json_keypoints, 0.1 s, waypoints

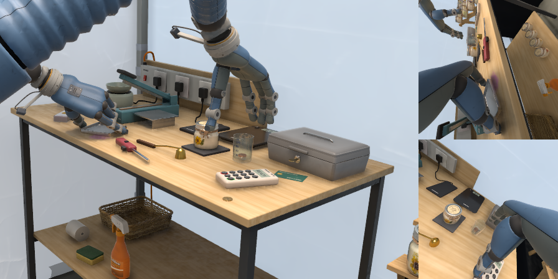R 830 -123 143, 0 0 -100, 100 0 0, 154, tips 26 -17 196, 37 167 199, 7 168 200, -22 168 194. L 749 404 19, 68 31 -67, -43 90 -2, 93, tips 25 9 198, 26 -151 202, 11 -70 120, -18 -65 106. Camera -172 -1029 459, 68 68 -27, 72 -70 5
{"right": {"points": [830.3, -122.8, 263.4, 743.3, -122.9, 143.5, 916.9, -122.9, 143.2], "thumb": [26.3, -17.3, 196.4], "index": [37.1, 167.0, 198.5], "middle": [7.0, 167.9, 199.6], "ring": [-22.1, 168.4, 193.7]}, "left": {"points": [667.7, 366.0, 99.1, 724.3, 454.6, 18.1, 773.5, 352.5, 20.2], "thumb": [24.5, 9.0, 197.5], "index": [26.4, -150.9, 201.9], "middle": [10.6, -69.8, 119.7], "ring": [-18.1, -65.0, 106.4]}}

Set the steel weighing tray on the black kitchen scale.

{"right": {"points": [830.3, -122.3, 263.2, 743.5, -122.4, 143.3, 917.1, -122.4, 143.2]}, "left": {"points": [667.7, 367.0, 100.7, 723.5, 456.3, 18.6, 774.4, 351.2, 22.0], "thumb": [26.7, 8.6, 197.8], "index": [26.2, -161.9, 198.9], "middle": [10.6, -70.2, 119.2], "ring": [-18.1, -65.0, 106.6]}}
